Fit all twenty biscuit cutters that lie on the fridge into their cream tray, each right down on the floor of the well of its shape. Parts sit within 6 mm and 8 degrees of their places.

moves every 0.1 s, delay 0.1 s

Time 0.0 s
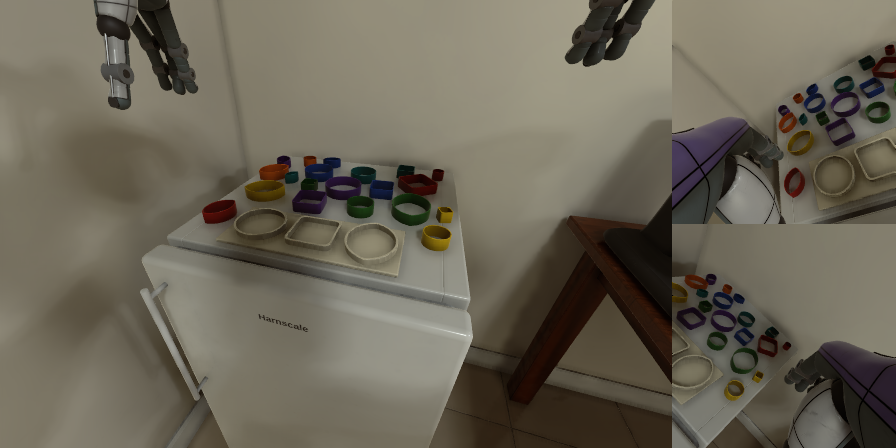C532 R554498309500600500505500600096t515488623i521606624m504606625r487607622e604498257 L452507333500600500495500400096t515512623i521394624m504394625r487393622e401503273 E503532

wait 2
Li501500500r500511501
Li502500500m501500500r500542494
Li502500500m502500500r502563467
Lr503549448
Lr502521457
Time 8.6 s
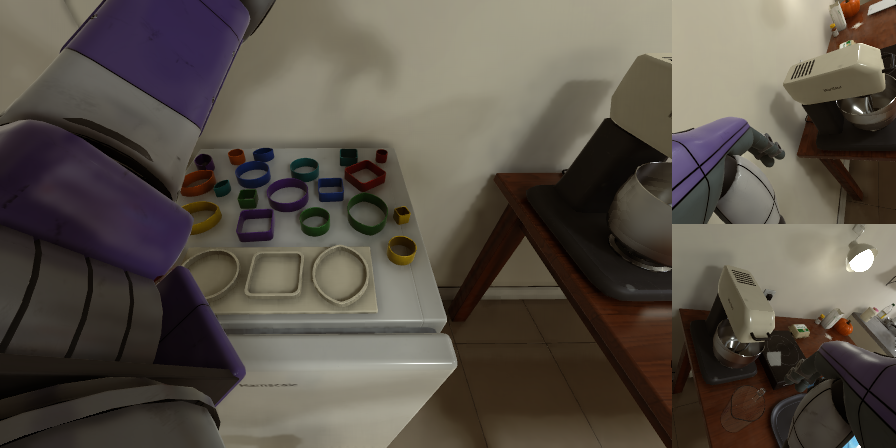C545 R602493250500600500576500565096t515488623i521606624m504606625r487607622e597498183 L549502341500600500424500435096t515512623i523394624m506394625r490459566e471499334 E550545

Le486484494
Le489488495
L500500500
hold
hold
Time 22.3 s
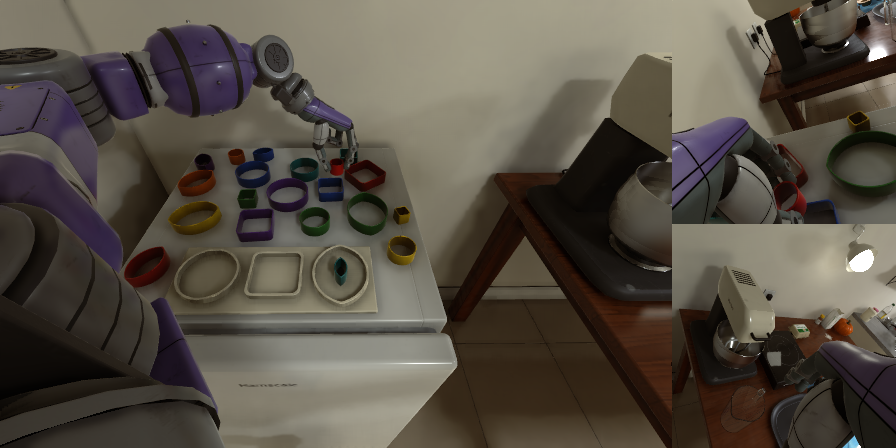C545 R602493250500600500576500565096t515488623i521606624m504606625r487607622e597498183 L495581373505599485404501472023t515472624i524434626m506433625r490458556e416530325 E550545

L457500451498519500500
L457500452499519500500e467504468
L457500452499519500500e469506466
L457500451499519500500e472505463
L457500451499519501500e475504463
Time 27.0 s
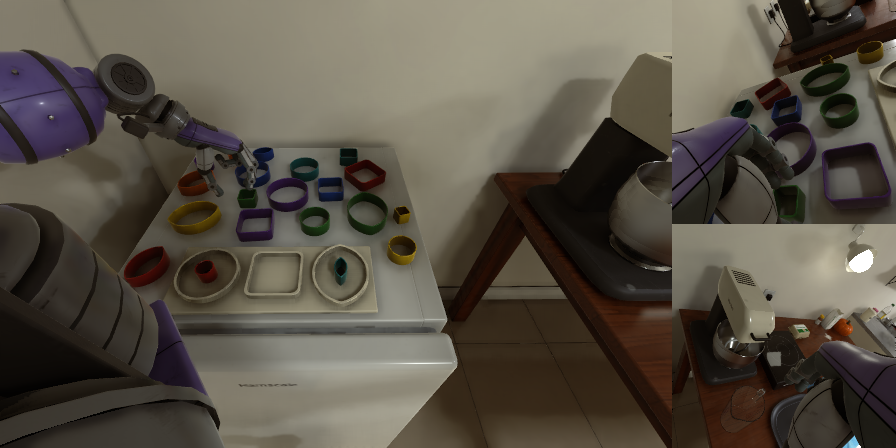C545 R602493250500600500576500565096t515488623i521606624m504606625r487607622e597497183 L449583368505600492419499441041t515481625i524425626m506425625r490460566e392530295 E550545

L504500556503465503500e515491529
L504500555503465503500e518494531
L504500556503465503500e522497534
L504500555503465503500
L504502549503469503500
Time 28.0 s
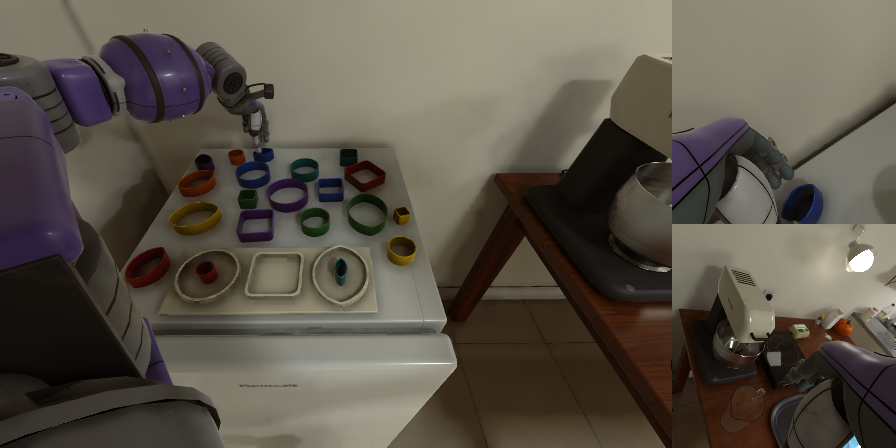C545 R602493250500600500576500565096t515488623i521606624m504606625r487607622e597498183 L452588413500600499503499400041t515481625i524425626m506425625r490460566e415529324 E550545

hold
hold
L500512500t500496500i500505500m500503500
L500521499500499500500t500494500i500507500m500505500
L500519499t500494500i500507500m500505500
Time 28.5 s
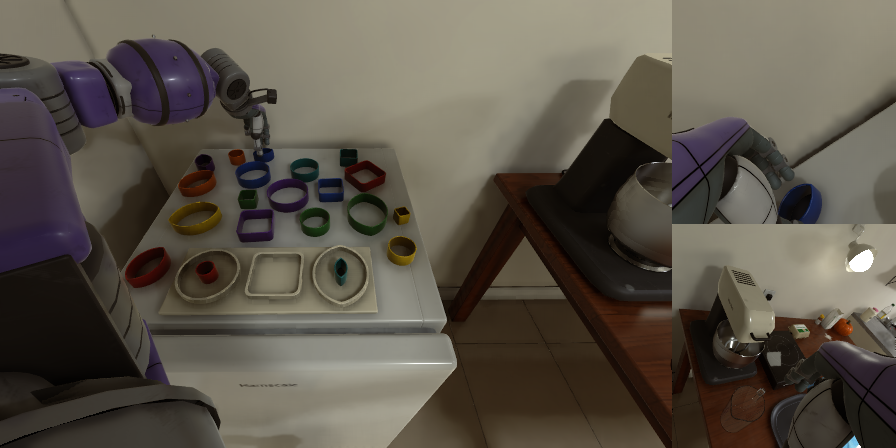C545 R602493250500600500576500565096t515488623i521606624m504606625r487607622e597498183 L452592413500600500504500400034t515478625i524429626m506428625r490460566e415530324 E550545

L500510500t500495500i500508500m500505500
Lt500500499i500503499m500505500
Lm500505500
Lm500505500
L500499500t501498500i499502500m500501500
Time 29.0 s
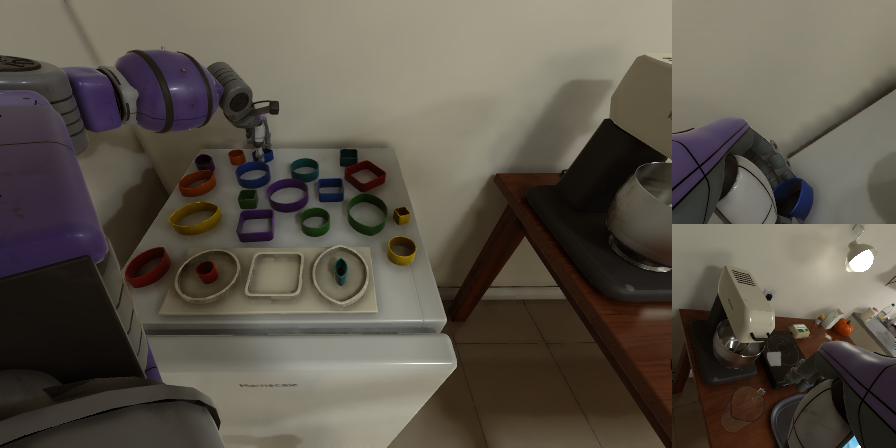C545 R602493250500600500576500565096t515488623i521606624m504606625r487607622e597498183 L452595413500600500504500400029t515478624i524433625m506435626r490460566e416530325 E550545

L500490500t501492499i499504499m500501499r500500499
L501480499t501489498i499505499m500502498r500500497
L503473494500503500500m500503498
L506472487500508500500m500504499r500500497
L512479477500514500500i499506499r500500497
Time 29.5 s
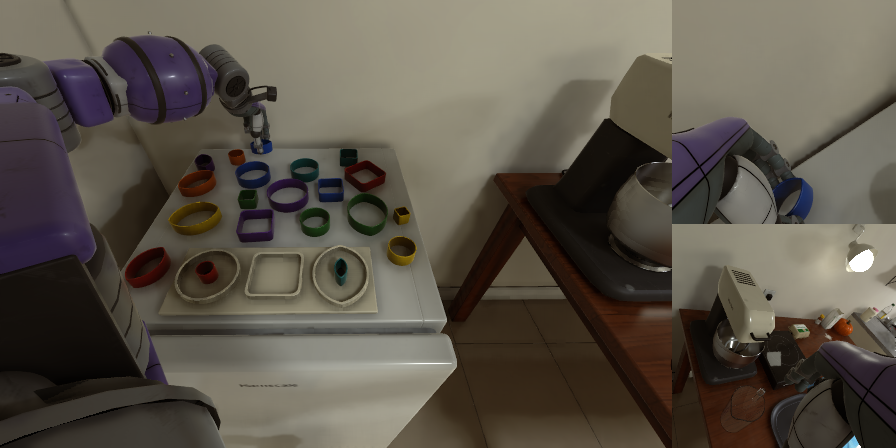C545 R602493250500600500576500565096t515488623i521606624m504606625r487607622e597498183 L453585410500600500499500400027t515476624i524434626m506435625r490460563e413529322 E550545

L518487467500520500500t500492499
L524495456500527500500r500500497e479499480
L528499448499532500500
L530500444499534499500t501491498r500499497
L529500444499533499500
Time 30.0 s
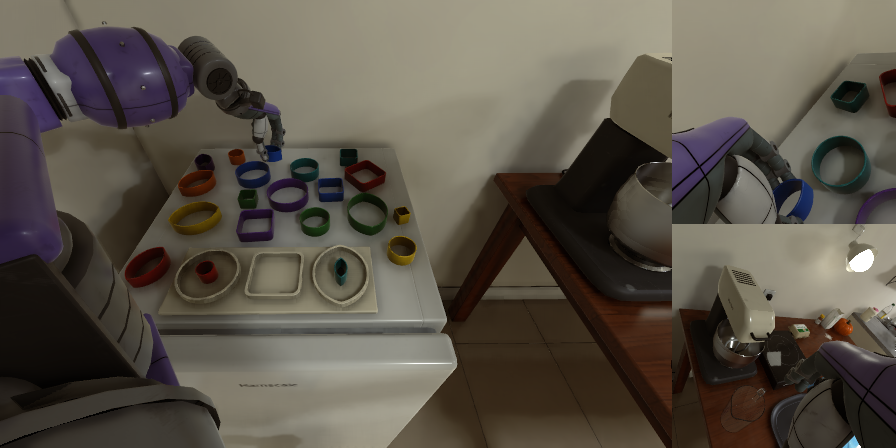C545 R602493250500600500576500565096t515488623i521606624m504606625r487607622e597498183 L466581387499600501452500412027t514476624i524434626m506435625r490459558e402527311 E550545

L529501445499533500500e489501486
L530501444499534500500r500499499
L530500445499534499500
L530502443499534500500
L530501443499534500500i500505499r500499499e501503501
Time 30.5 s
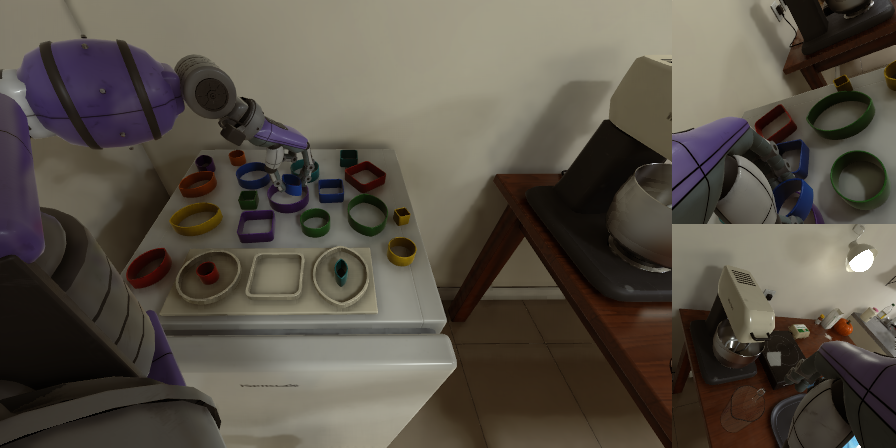C545 R602494251500600500576500565096t515488623i521606624m504606625r487607622e597498183 L481582357499600501410500456027t514476624i524434626m506435625r490458557e398527306 E550545

L530500445498533500500e505505507
L530500445498534499500e509504512
L529500446499533499500e511503515
L527502449499531500500
L523503457499526500500
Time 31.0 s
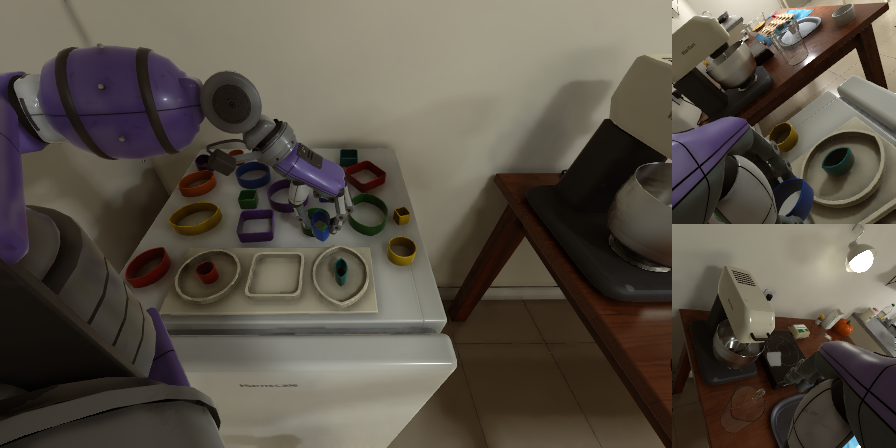C545 R602493250500600500576500565096t515488623i521606624m504606625r487607622e597498183 L496582329500600501401500513027t514476624i524434626m506435625r490457556e403528312 E550545

L518504467499520500500
L512505477499513500500
L506504488499507500500
L502501496
hold
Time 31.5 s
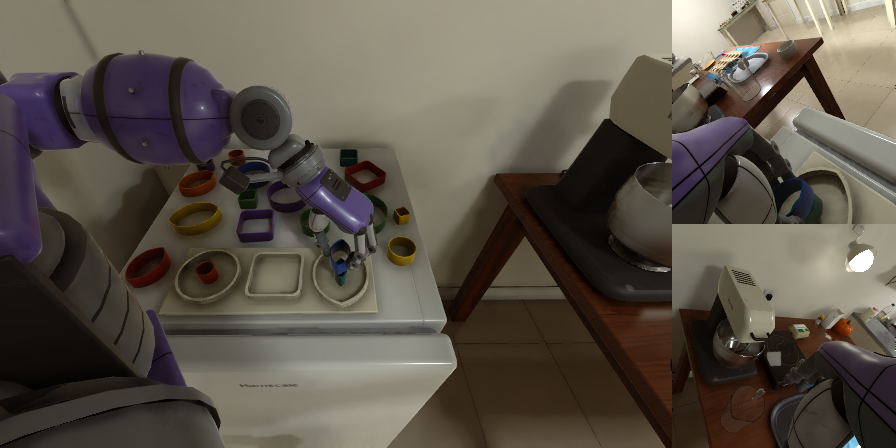C545 R602493250500600500576500565096t515488623i521606624m504606625r487607622e597498183 L502583319500600500406500535027t514476624i524434626m506435625r490457556e408529318 E550545

L500500500
hold
L501501500500496500500
L501502499499492500500
L501502499499491500500
L501502499499493500500
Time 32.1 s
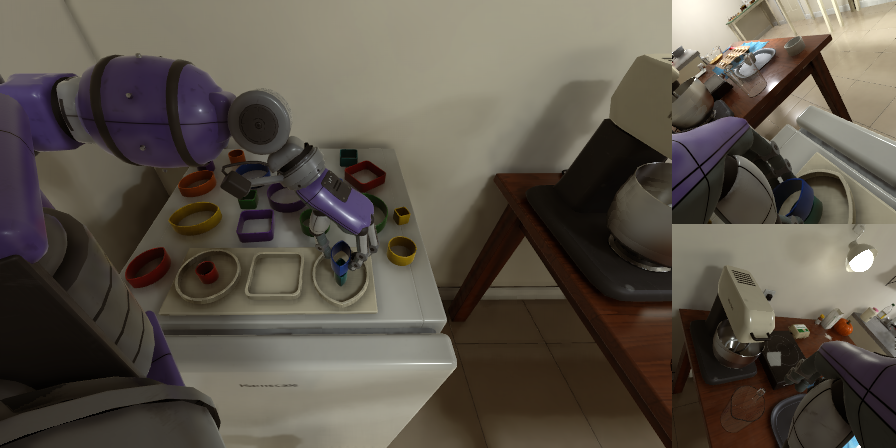C545 R602493250500600500576500565096t515488623i521606624m504606625r487607622e597498183 L502584318500600499404500526027t514476624i524434626m506435625r490457556e407528317 E550545

L501502499500496500500
L500504500
L500509500
L500513500
L500515500
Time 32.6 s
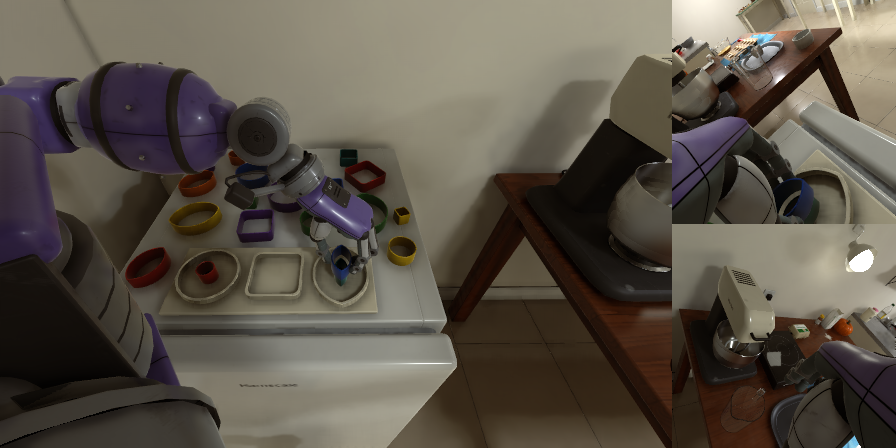C545 R602493250500600500576500565096t515488623i521606624m504606625r487607622e597498183 L502588318500600499403500523027t514476624i524434626m506435625r490457556e407528317 E550545

L500515500
L500512500
L500507500
hold
hold
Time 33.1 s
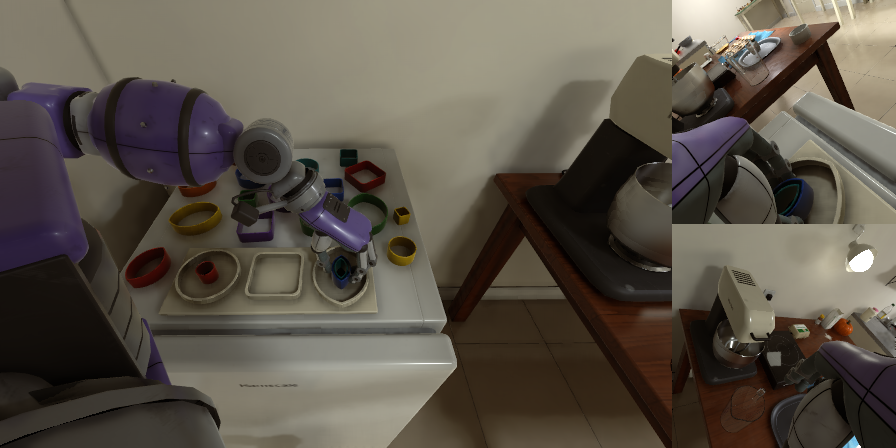C545 R602493250500600500576500565096t515488623i521606624m504606625r487607622e597498183 L502593318500600499403500523027t514476624i524434626m506435625r490457556e408529318 E550545

hold
Lt501496499i499502499m500502499
L500499500t500501500i500501500m500501500
Li500499500m500499500
Lt500501500i500498500m500498500
L500497500t500501500i500497500m500497500
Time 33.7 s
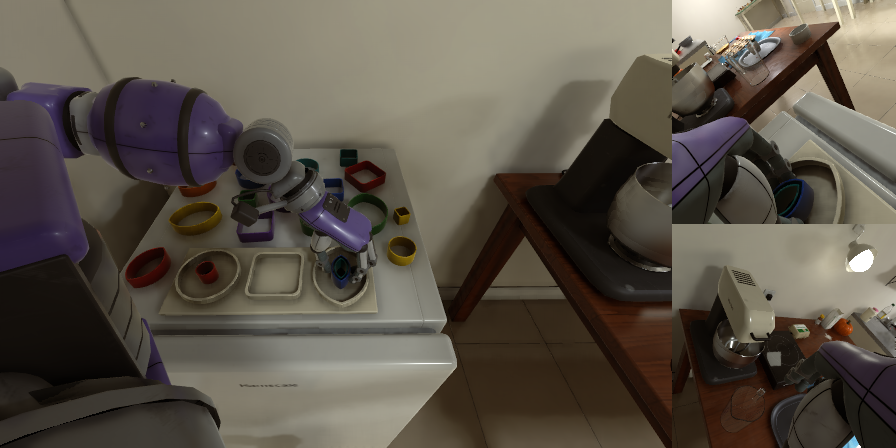C545 R602493250500600500576500565096t515488623i521606624m504606625r487607622e597498183 L502593318500600499403500523029t514478624i524433626m506434626r490457556e408528318 E550545

L500494500t500503500i500497500m500497500
L500487500t500508500i500490500m500490500r500501504
L499482501500499500500t501506500r500503506
L496483505500498500500t501503500m500493500r500503507
L492488511499496500500r500501505e492503492
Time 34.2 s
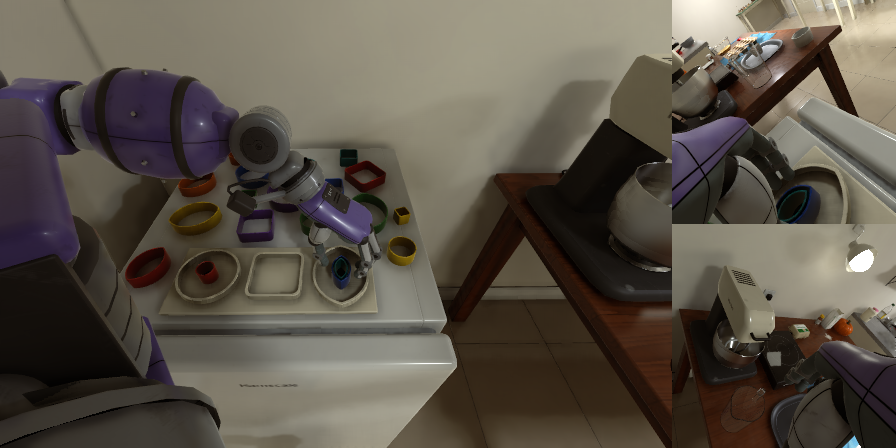C545 R602493250500600500576500565096t515488623i521606624m504606625r487607622e597498183 L502587318500600499402500522046t515485624i524423626m506424626r490459561e406528316 E550545

L485493521499493500500r500500504
L479496530498489500500
L472499538498486500500
L467500545498484500500
L464500549498482500500
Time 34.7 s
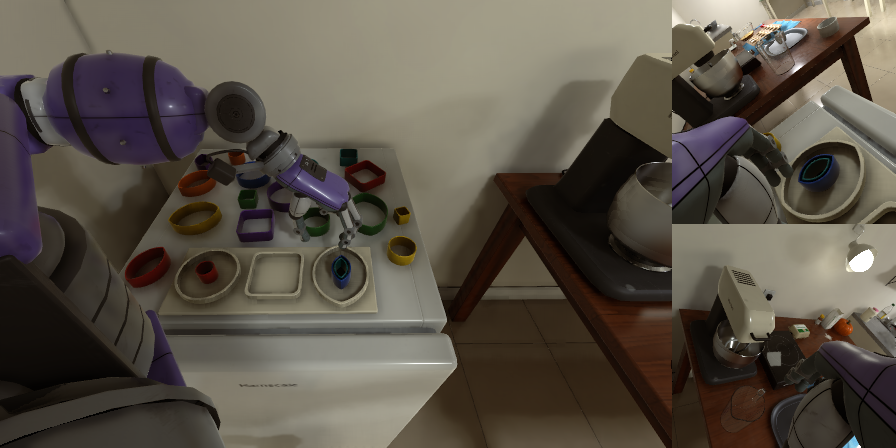C545 R602493250500600500576500565096t515488623i521606624m504606625r487607622e597498183 L491584333500600496400501504048t515485624i524422626m506422626r490460566e399527308 E550545

L465500549498482501500e493502490
L464500550498482501500e496504494
L465500549498482500500
L464500548498482499500
L463501549498482499500
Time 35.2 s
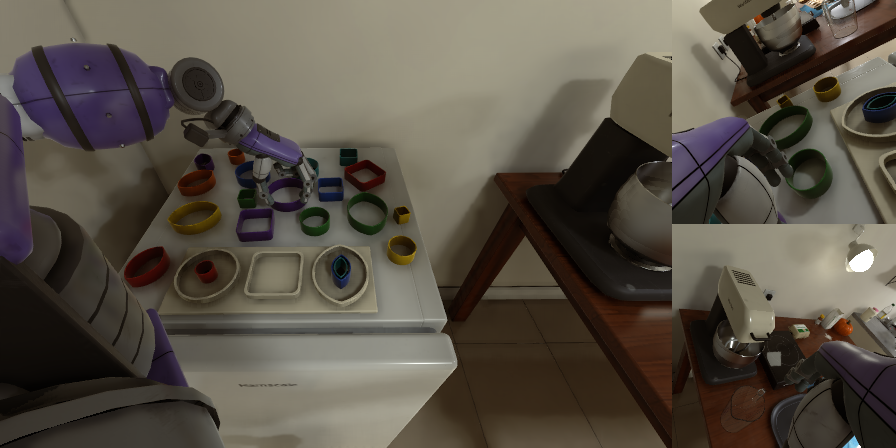C545 R602493250500600500576500565096t515488623i521606624m504606625r487607622e597497183 L473583359503600492404500471048t515485624i524422626m506422626r490460566e398527305 E550545

L464501549498482500500
L464501550498482500500
L465500548499482499500
L465500548499482499500
L465500548499482499500
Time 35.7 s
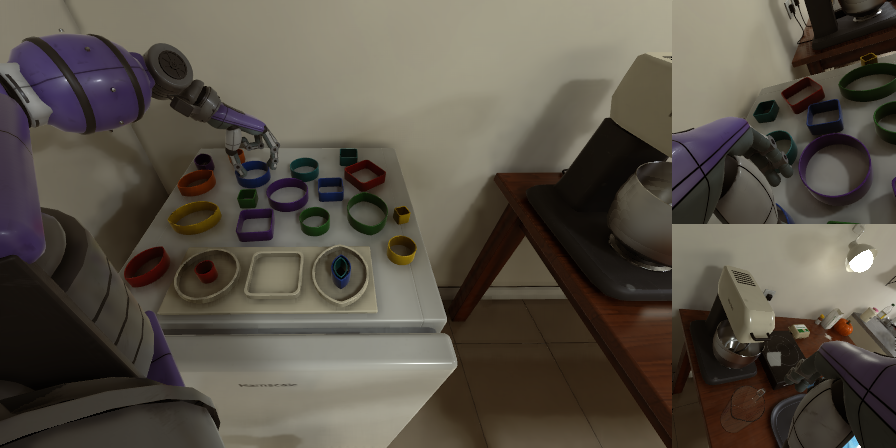C545 R602493250500600500576500565096t515488623i521606624m504606625r487607622e597498183 L453583385508599489419500442048t515485624i524422626m506422626r490460566e402528311 E550545

L466501547499483499500
L469503543499484499500
L473506537499486500500
L479510529500489500500
L487512519500493500500
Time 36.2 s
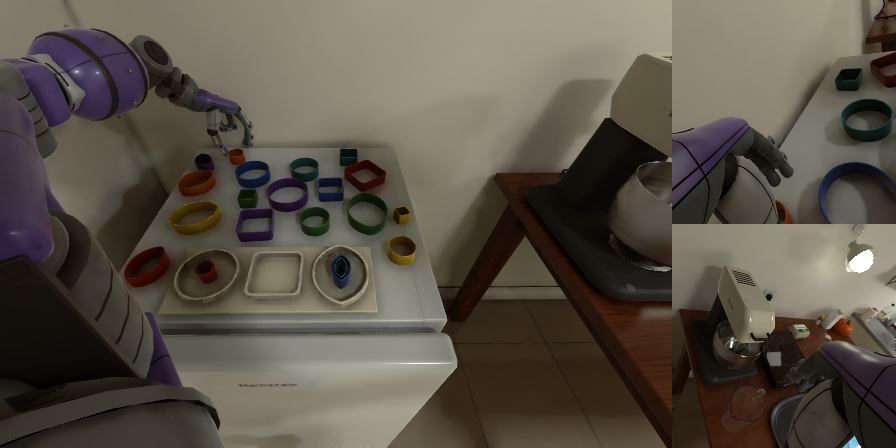C545 R602493250500600500576500565096t515488623i521606624m504606625r487607622e597498183 L437585407514598489439500421048t515485624i524422626m506422626r490460566e413530323 E550545

L493508511
hold
hold
hold
L501511500t500497500i499504499m500503499
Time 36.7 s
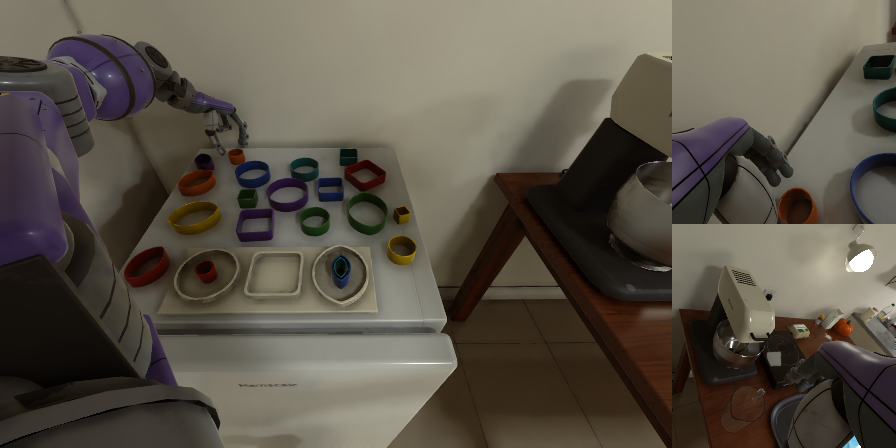C545 R602493250500600500576500565096t515488623i521606624m504606625r487607622e597498183 L434587411515598490442500419048t515485624i524422626m506422626r490460566e417531325 E550545

L501520500t500495500i499506499m500506499
L500519500t500495500m500505500
L500510500t500496500i500504500m500504500
L500504500t500496500i500504500m500504500
Lt500501500m500505500
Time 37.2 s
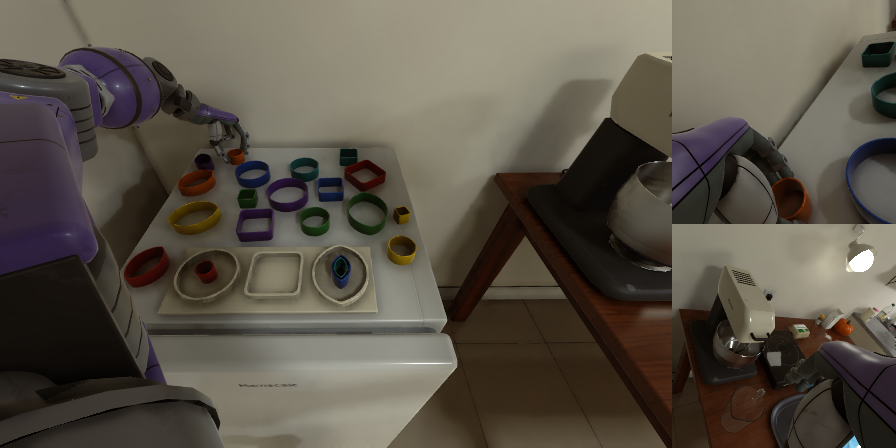C545 R602493250500600500576500565096t515488623i521606624m504606625r487607622e597498183 L435594411515598490442500419036t515480624i523428625m506428625r490460566e418532326 E550545

Lt500499500i500499500m500501500
L500498500t500493499i500501500m500501499r500500499
L500489500t501489498i500502499m500501499r500500497
L500480499t500494499i500502500
L501473493501502500500t500495499i500503499m500504499r500500497
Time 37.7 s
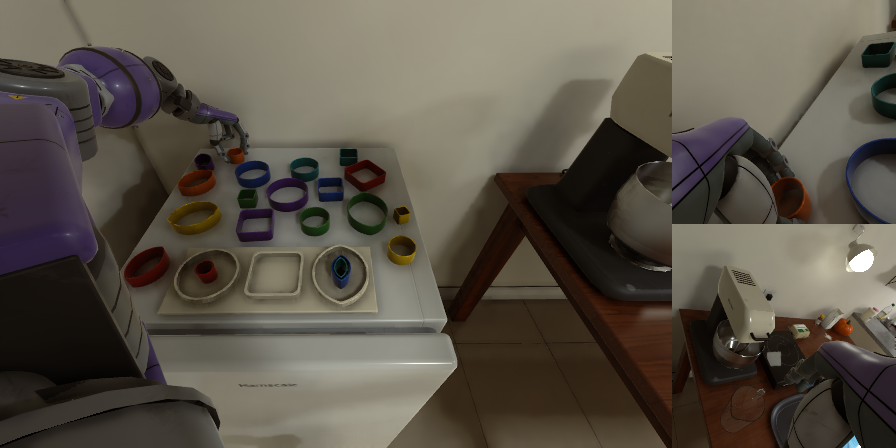C545 R602493250500600500576500565096t515488623i521606624m504606625r487607622e597497183 L435591410514598490442500419034t515478624i524429625m506429625r490460564e417531325 E550545

L502472486500506500500r500500497
Re500499500 L504478474500511500500t500494499i499504499e479498482
L505488463500517500500t500493499r500499497
L507496451500522500500t500492499m500504499
L508499442499525500500i500504500r500499498
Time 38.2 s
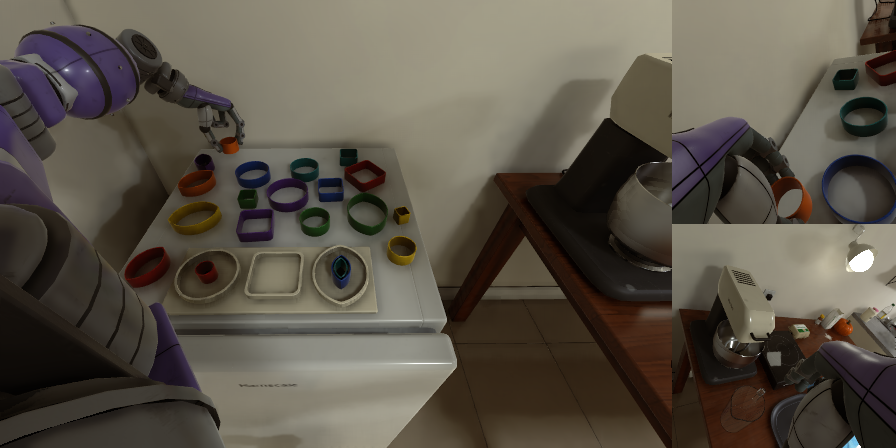C545 R602493250500600500576500565096t515488623i521606624m504606625r487607622e597498183 L436581398511599488427500431034t515478624i523429625m507429625r490459559e405530314 E550545

L508500439499527499500r500499498
L509500438499528499500t501492499
L509500438499528500500e483502473
L509500438498527500500r500499499e485504473
L509500437498528499500
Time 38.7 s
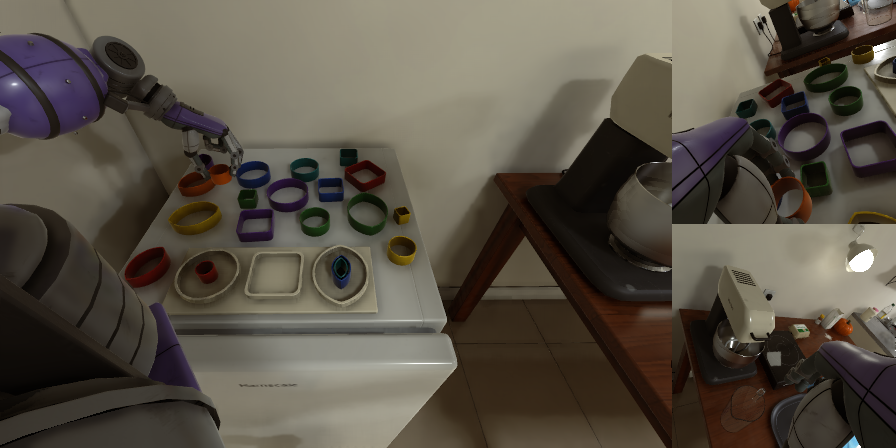C545 R602493250500600500576500565096t515488623i521606624m504606625r487607622e597497183 L440581365504599485404499473034t515478624i524429625m507429625r490458557e393530298 E550545

L509500438499528499500
L509501438499527500500
L509501438498527500500
L508501444498525499500
L507502450498522499500e495502483
